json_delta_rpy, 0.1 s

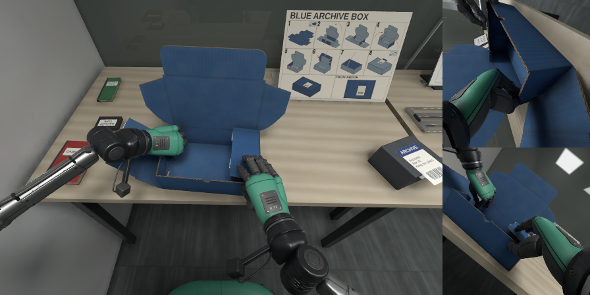R 373 -61 836, 61 16 -77, 75 20 63, 43, tips 21 41 123, 21 91 128, 4 106 125, -13 107 121, -28 104 102. L 517 141 813, 68 9 -72, -5 100 9, 0, tips 15 -37 123, 21 -49 125, 4 -49 123, -12 -48 120, -28 -49 110. Base. Head 0 45. Camera 131 0 1292, 62 0 -79, 0 -100 0

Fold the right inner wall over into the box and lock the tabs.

{"right": {"grip": 0.20, "thumb": {"thumb_x": -0.4, "thumb_y": 2.1, "thumb_z": -1.2}}}
